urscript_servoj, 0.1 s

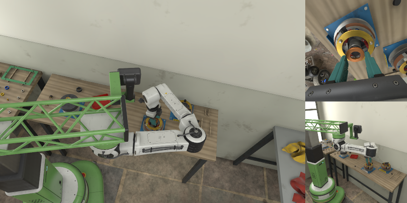R joints 10 92 -101 121 -102 92 -33, 606 229 114, 20 -15 -97, 57 82 -1, 43. Torso joints 418. Base. Camera 374 -378 1313, 16 52 -84, 98 -15 10
servoj([0.1764, 1.6002, -1.7666, 2.1126, -1.7814, 1.5993, -0.5803])
rq_move(140)
set_torso([0.418])
set_base([0.000, 0.000, 0.0000])

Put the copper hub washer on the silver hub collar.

servoj([0.1794, 1.5968, -1.7669, 2.1139, -1.7879, 1.5928, -0.5800])
rq_move(161)
set_base([0.000, 0.000, 0.0002])
